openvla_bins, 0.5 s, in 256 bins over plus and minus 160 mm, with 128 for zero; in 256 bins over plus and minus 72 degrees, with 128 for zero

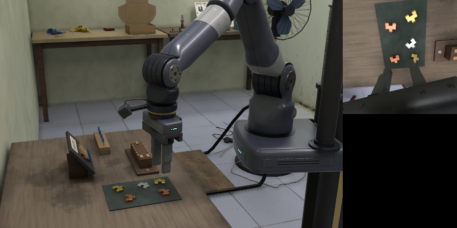R -24 118 952, -2 95 31, -49 -28 82, 37. Camera 490, 0 -95 -32

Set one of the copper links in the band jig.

130 155 128 129 128 126 80
